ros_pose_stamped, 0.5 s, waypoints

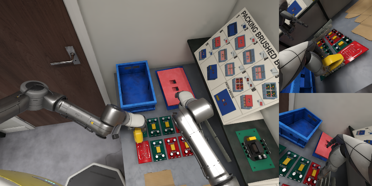R 576 -402 985, 0 0 -100, 94 33 0, 74, tips 9 -10 133, 16 112 134, 6 47 81, -11 44 71. L 441 -226 885, 0 0 -100, -36 93 0, 11, tips 16 -33 133, 25 -64 135, 7 -57 135, -12 -68 131. Base. Camera 187 -297 1766, 47 12 -88, 25 -97 0
right_pose: {position: {x: 0.5760, y: -0.4021, z: 0.9848}, orientation: {x: 0.578, y: 0.816, z: -0.001, w: 0.000}}
right_gripper: {position: 0.0737}
right_thumb: {thumb_x: 0.0087, thumb_y: -0.0101, thumb_z: 0.1330}
right_index: {index_x: 0.0161, index_y: 0.1121, index_z: 0.1338}
right_middle: {middle_x: 0.0065, middle_y: 0.0475, middle_z: 0.0809}
right_ring: {ring_x: -0.0110, ring_y: 0.0437, ring_z: 0.0711}
left_pose: {position: {x: 0.4408, y: -0.2261, z: 0.8852}, orientation: {x: 0.183, y: -0.983, z: -0.001, w: 0.001}}
left_gripper: {position: 0.0113}
left_thumb: {thumb_x: 0.0157, thumb_y: -0.0328, thumb_z: 0.1333}
left_index: {index_x: 0.0249, index_y: -0.0640, index_z: 0.1353}
left_middle: {middle_x: 0.0068, middle_y: -0.0566, middle_z: 0.1348}
left_ring: {ring_x: -0.0116, ring_y: -0.0683, ring_z: 0.1305}
base: {forward: 0.0000, left: 0.0000, turn_left: 0.000}

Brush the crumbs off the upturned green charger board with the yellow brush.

right_pose: {position: {x: 0.5753, y: -0.4026, z: 0.9850}, orientation: {x: 0.578, y: 0.816, z: -0.001, w: 0.001}}
right_gripper: {position: 0.0738}
right_thumb: {thumb_x: 0.0088, thumb_y: -0.0099, thumb_z: 0.1331}
right_index: {index_x: 0.0160, index_y: 0.1122, index_z: 0.1338}
right_middle: {middle_x: 0.0070, middle_y: 0.0474, middle_z: 0.0807}
right_ring: {ring_x: -0.0110, ring_y: 0.0437, ring_z: 0.0710}
left_pose: {position: {x: 0.4669, y: -0.2155, z: 0.8857}, orientation: {x: 0.184, y: -0.983, z: -0.001, w: 0.000}}
left_gripper: {position: 0.0000}
left_thumb: {thumb_x: 0.0088, thumb_y: -0.0498, thumb_z: 0.1280}
left_index: {index_x: 0.0234, index_y: -0.0536, index_z: 0.1321}
left_middle: {middle_x: 0.0066, middle_y: -0.0543, middle_z: 0.1339}
left_ring: {ring_x: -0.0115, ring_y: -0.0651, ring_z: 0.1295}
base: {forward: -0.0001, left: -0.0001, turn_left: 0.000}
